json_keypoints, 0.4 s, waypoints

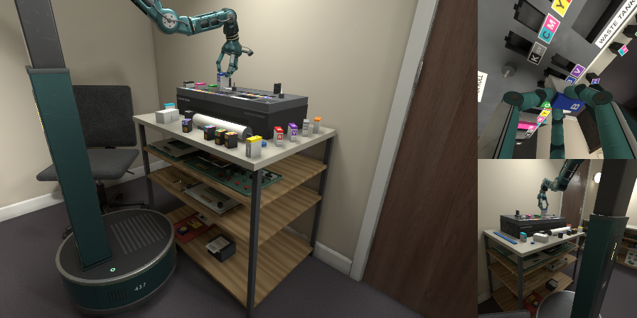R 573 -116 1017, -27 4 -96, -95 -14 27, 21, tips 0 -16 151, 18 11 151, -16 9 151. Base. Camera -183 -1149 1107, 58 71 -38, 78 -63 2
{"arm": {"points": [605.5, -120.6, 1132.3, 592.0, -113.4, 1011.5, 553.2, -119.0, 1022.4], "thumb": [0.0, -16.0, 150.7], "index": [18.4, 10.6, 151.4], "middle": [-16.1, 9.3, 151.1]}, "base": [0.0, 0.0, 0.000]}

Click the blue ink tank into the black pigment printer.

{"arm": {"points": [605.1, -120.6, 1113.9, 585.4, -115.0, 994.9, 560.5, -118.5, 1001.7], "thumb": [0.0, -10.0, 147.7], "index": [-4.0, 3.7, 139.4], "middle": [5.8, 2.3, 138.8]}, "base": [-0.3, 0.0, 0.000]}
